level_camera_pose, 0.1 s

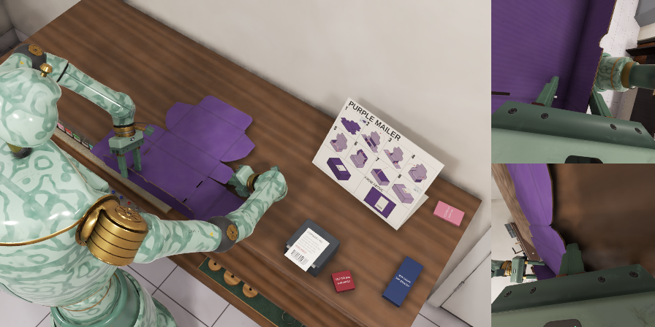R -18 1477 924, -60 64 48, 54 76 -36, 0. L -336 1449 941, 9 81 -58, -49 -47 -73, 54. Base. Camera 1493, 2 83 56, 100 -2 0
R496869481440564548554576464000 L416862485509581442451453427054 B500500500

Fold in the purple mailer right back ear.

R496869481441564548554576464000 L413858481509582443453453426094
